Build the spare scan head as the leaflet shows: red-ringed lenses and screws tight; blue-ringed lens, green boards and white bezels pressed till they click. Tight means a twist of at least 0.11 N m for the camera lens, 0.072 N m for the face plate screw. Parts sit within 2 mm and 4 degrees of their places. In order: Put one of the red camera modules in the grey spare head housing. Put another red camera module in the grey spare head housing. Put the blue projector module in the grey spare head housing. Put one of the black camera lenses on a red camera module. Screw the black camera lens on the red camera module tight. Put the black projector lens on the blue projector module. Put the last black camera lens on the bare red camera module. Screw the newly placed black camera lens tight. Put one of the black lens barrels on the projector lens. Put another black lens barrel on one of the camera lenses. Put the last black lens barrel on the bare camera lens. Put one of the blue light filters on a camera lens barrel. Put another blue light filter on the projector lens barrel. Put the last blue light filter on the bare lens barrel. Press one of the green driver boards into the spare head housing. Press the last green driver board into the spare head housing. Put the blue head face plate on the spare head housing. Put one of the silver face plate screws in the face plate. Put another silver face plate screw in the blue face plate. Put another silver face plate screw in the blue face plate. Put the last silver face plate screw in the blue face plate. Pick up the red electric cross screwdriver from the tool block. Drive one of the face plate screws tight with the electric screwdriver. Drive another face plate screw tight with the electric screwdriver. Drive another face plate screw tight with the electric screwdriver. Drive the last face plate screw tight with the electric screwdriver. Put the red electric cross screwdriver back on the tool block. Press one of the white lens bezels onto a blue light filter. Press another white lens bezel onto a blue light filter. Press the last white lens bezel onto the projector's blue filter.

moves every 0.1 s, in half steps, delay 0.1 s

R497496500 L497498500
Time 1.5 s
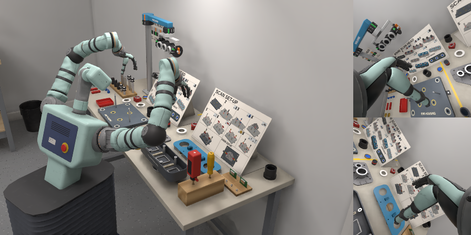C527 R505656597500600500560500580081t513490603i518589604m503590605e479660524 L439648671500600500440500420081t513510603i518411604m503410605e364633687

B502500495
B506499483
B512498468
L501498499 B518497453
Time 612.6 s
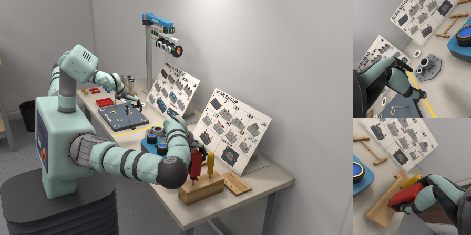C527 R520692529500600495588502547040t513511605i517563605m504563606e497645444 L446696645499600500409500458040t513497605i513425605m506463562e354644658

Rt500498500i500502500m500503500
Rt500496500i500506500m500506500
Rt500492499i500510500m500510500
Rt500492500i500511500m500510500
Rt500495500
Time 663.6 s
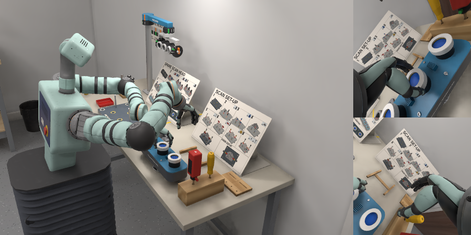C527 R512669562500600500582500557062t513502605i517576605m503576606e473634477 L486707581502600498403501474051t513491604i519427605m504427605e437661647

L496504501
L497500500
L496496501
L496496501
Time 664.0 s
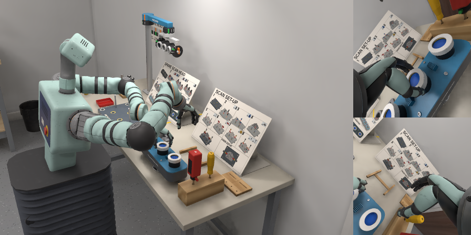C527 R512669562500600500582500557062t513502605i517576605m503576606e473634477 L486707581501600498403501474051t513491604i519427605m503427605e437660647

hold
hold
hold
Lt502464490i498524496m500514498
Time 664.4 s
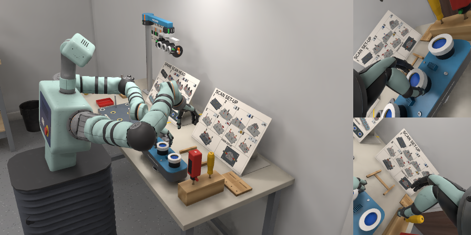C527 R512669562500600500582500557062t513502605i517576605m503576606e473634477 L486707581501600498403501474052t513491604i519427605m503427605e437660647

Lt500487499i499508500m500505500
Lt500501500i500499500m500499500
Lt500501500i500499500
Lt500501500i500498500m500498500
Lt500501500i500498500m500498500
Lt500505499i500495500m500494500
Lt500512499i500490500m500490500
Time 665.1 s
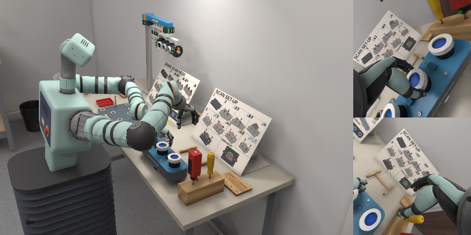C527 R512669562500600500582500557062t513502605i517576605m503576606e473634477 L485707581501600498403501474058t513495604i519424605m503424605e437660647

Lt500513499i499488499m500487500
Lt500508500i499493499m500492500
Li499499500m500498500
Lt500499501i499503501m500503500
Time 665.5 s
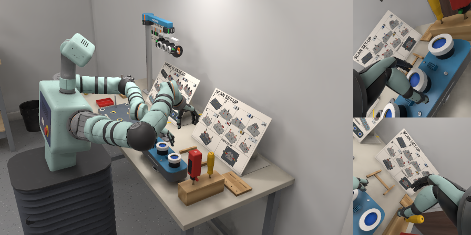C527 R512669562500600500582500557062t513502605i517576605m503576606e473634477 L485707581501600498403501474081t513507604i518412605m503412605e437660647

Li500503501m500504500
Li500503500
hold
hold
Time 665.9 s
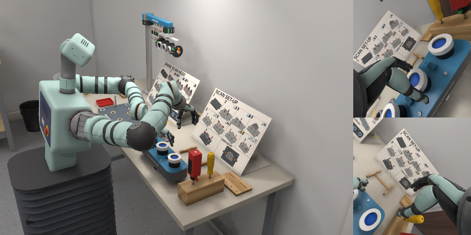C527 R512669562500600500582500557062t513502605i517576605m503576606e473634477 L485707581501600498403501474078t513506605i518416606m503415605e437660647

L497494500
L497478500
L496456501
L490432498
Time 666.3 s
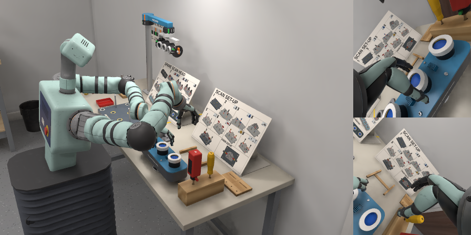C527 R512669562500600500582500557062t513502605i517576605m503576606e473634477 L486705581501600498403501474077t513506605i518416605m503416605e437659647

L483416494
L470414484e500446492
L457420477
L456430478
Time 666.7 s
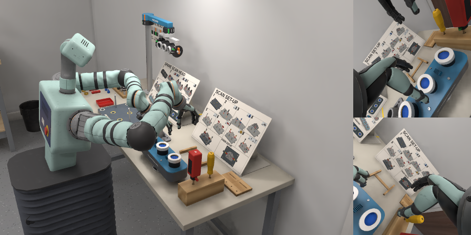C527 R512669562500600500582500557062t513502605i517576605m503576606e473634477 L482689579501600498403501474077t513506605i518416605m503416605e437648646

L460440480
L467456484
L476470489
L487482495
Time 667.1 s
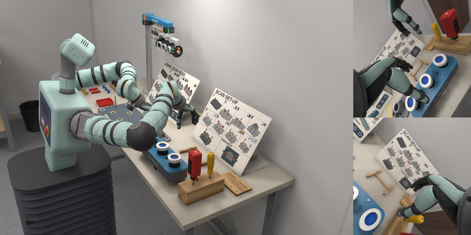C527 R512669562500600500582500557062t513502605i517576605m503576606e473634477 L474676574501600498403501474077t513506605i518416605m503416605e436635643

L494492500
hold
hold
hold
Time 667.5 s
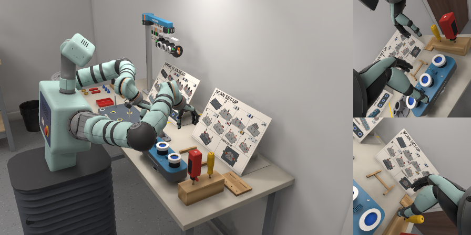C527 R512669562500600500582500557062t513502605i517576605m503576606e473634477 L473674574501600498403501474077t513506605i518416605m503416605e435633642

hold
hold
hold
hold
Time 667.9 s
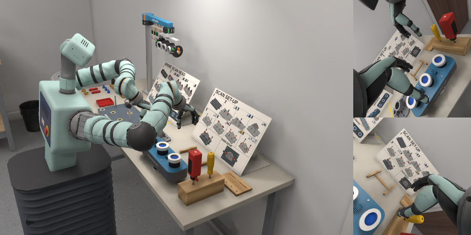C527 R512669562500600500582500557062t513502605i517576605m503576606e473634477 L473674574501600498403501474077t513506605i518416605m503416605e435633642

hold
hold
hold
hold
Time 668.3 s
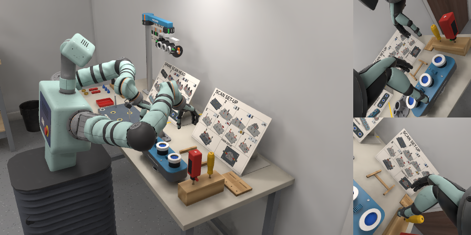C527 R512669562500600500582500557062t513502605i517576605m503576606e473634477 L473674574501600498403501474077t513506605i518416605m503416605e435633642

done
